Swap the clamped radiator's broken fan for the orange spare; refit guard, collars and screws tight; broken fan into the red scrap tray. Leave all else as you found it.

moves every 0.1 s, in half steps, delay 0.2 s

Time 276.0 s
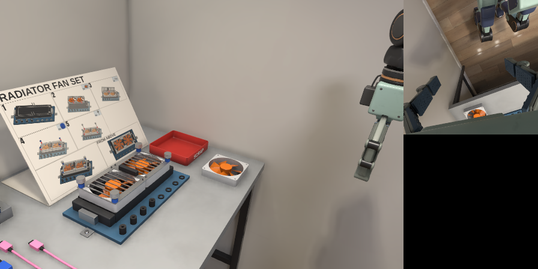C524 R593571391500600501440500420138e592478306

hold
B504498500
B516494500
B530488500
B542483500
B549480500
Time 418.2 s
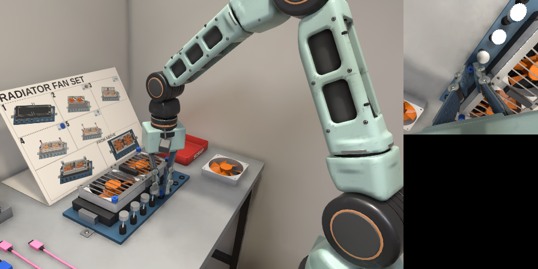C524 R480614418500600501408500460013e536491377

R500506500
R500510500
R502508499
hold
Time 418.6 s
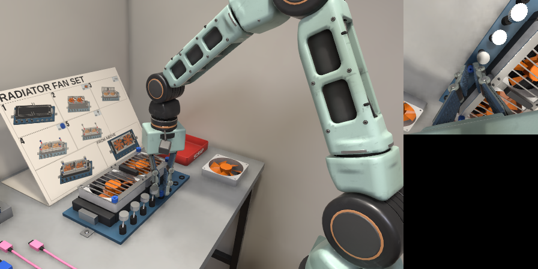C524 R480615418500600501408500460013e536491377

R500500500
hold
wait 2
R500500500500500500511
hold
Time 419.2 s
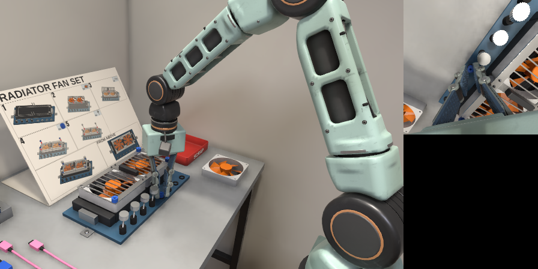C524 R480616418500600501408500460013e536491377

hold
hold
R500488500
R500464500
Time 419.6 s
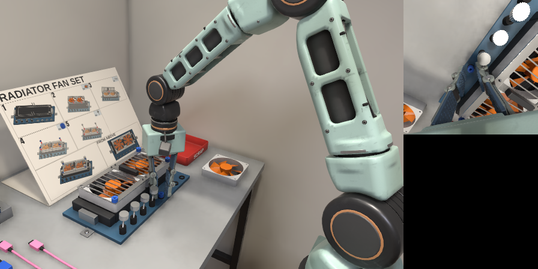C524 R480616418500600501408500460025e536491377

R500440500
R500422500
R497424499
R496442495
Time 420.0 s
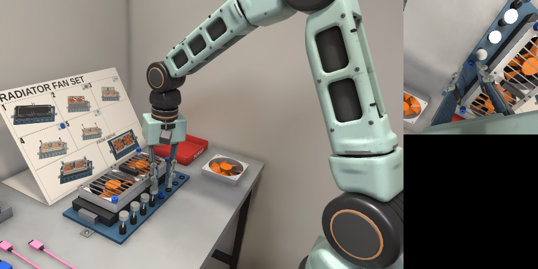C524 R480606418499600501408500460025e539489374

R485468484
R474484471
R458494456
R443498440
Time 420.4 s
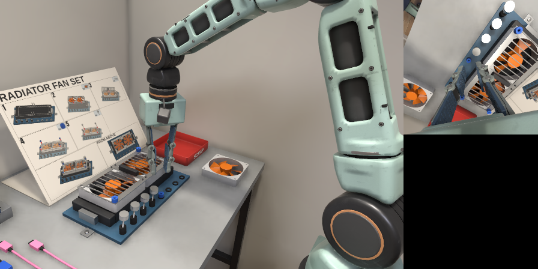C524 R478595416499600501408500460025e542486369

R433500431e475508497
R433502431
R441504439
R456504452
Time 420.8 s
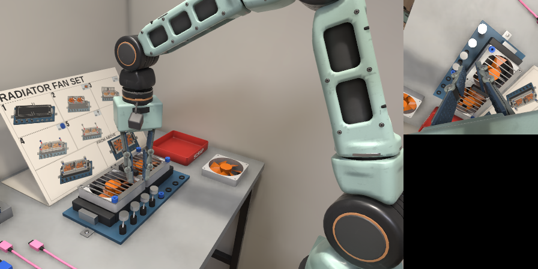C524 R465595403500600501408500460025e538487367

R472510470
R485520484
R493520492
hold
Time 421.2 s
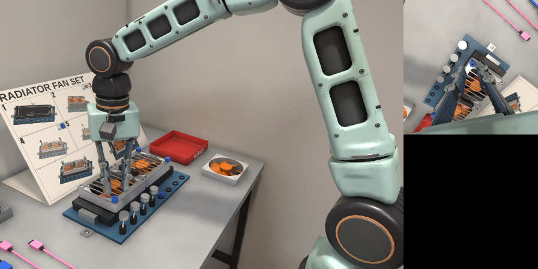C524 R457597394500600501408500460025e532489366

hold
hold
R500510500
R501516502
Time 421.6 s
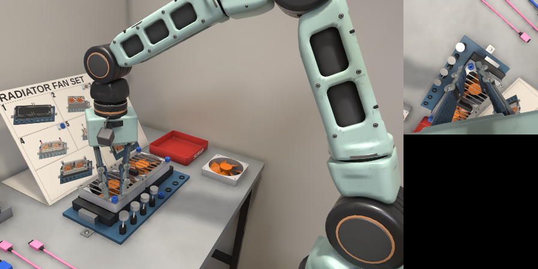C524 R456599393500600501408500460025e531490367

R501518502
R498514501
R498508501
hold
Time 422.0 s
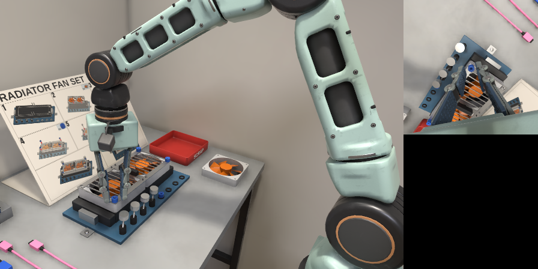C524 R456602393500600501408500460025e530490368

hold
hold
R500500500500500500484
hold
hold
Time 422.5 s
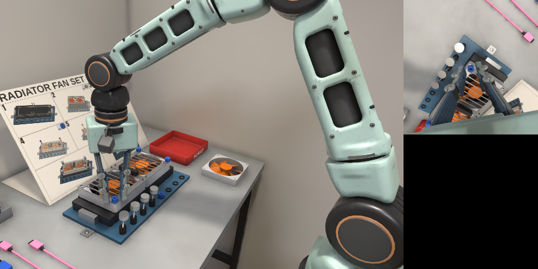C524 R456602393499600501408500460024e529491368

hold
hold
R500500500500500500495
R500490500
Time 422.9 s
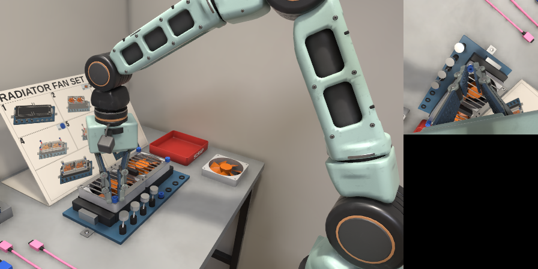C524 R456602393499600501408500460014e529491368

R503472501
R507466508
R516474520
R531486537
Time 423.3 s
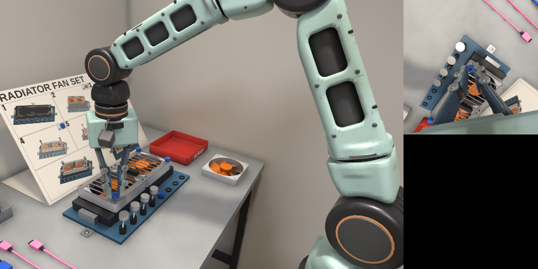C524 R456598393499600501408500460014e530490367

R550494558
R562500575
R566500580
R567500582
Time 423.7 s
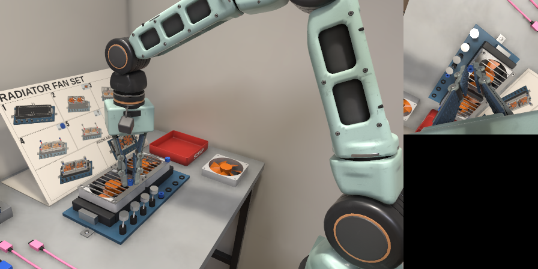C524 R465596403499600501408500460014e535488367

R566500580
R558504568
R542506548
R525518531
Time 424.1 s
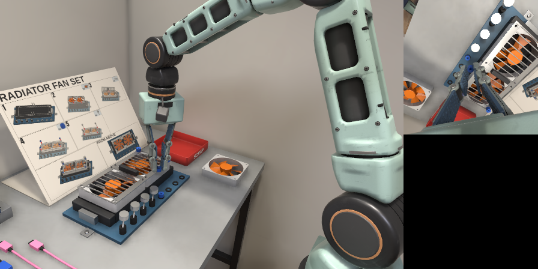C524 R480596421499600500408500460014e541487371

R512536515
R505550507
R501558502
R500558500
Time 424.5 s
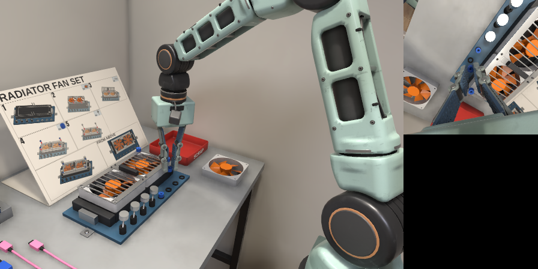C524 R485602427500600501408500460014e542488375

R500550500
R500534500e496510518
R500516500
hold
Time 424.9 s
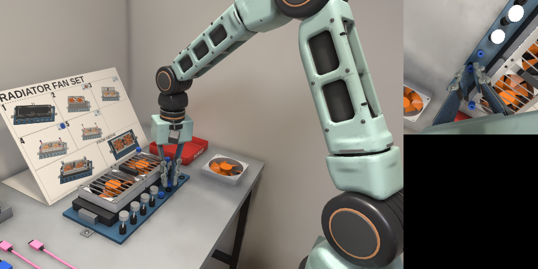C524 R485613427500600501408500460014e538492379

hold
hold
R500504500
R497510499
hold
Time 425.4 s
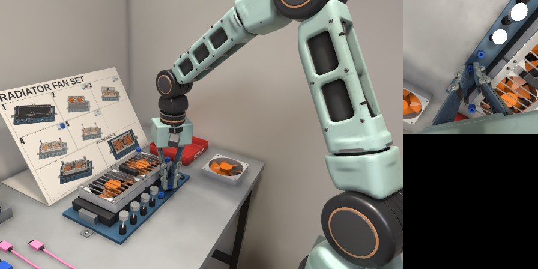C524 R485614427500600501408500460014e538492381

R500504500
hold
hold
R500500500500500500511
